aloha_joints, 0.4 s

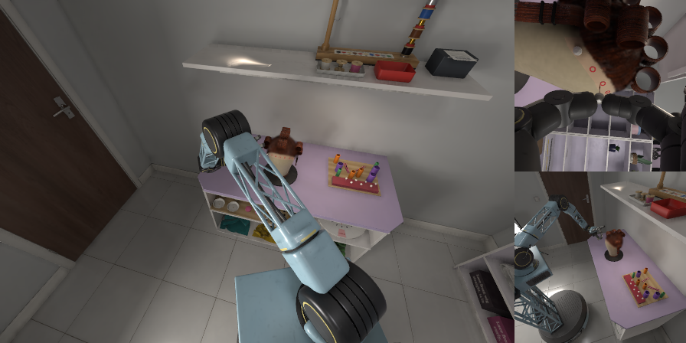R joints -26 66 1 80 108 -98 -31, 779 68 210, 13 -99 -7, 1 -7 100, 4, tips 0 -15 158, 30 102 174, 0 12 161, -30 94 176. Torso joints 550. Base. Camera 18 193 939, 66 -10 -74, -15 -99 0
[-0.451, 1.156, 0.017, 1.402, 1.880, -1.705, -0.548, 0.02, 0.000, -0.015, 0.158, 0.030, 0.102, 0.174, 0.000, 0.012, 0.161, -0.030, 0.094, 0.176, 0.550, 0.000, 0.000, 0.000]

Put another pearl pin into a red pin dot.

[-0.442, 1.194, 0.001, 1.353, 1.877, -1.720, -0.541, 0.00, 0.000, -0.009, 0.154, 0.030, 0.108, 0.170, 0.000, 0.001, 0.155, -0.030, 0.094, 0.176, 0.550, 0.000, 0.000, 0.000]
